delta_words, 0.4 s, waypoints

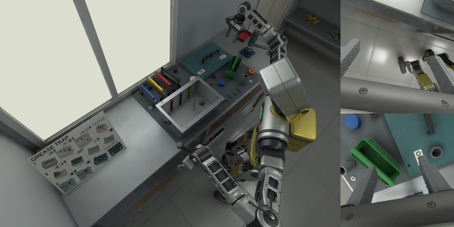R 425 935 1161, -15 99 -8, -51 0 86, 64. L 100 956 318, -17 95 26, 70 -7 71, 110. Base. Camera 1219, 1 86 51, 100 -1 0

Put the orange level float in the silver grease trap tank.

R right 81 down 72 near 4 tipaway 1 cw 34 tipright 4 L away 1 tipaway 0 B500500500
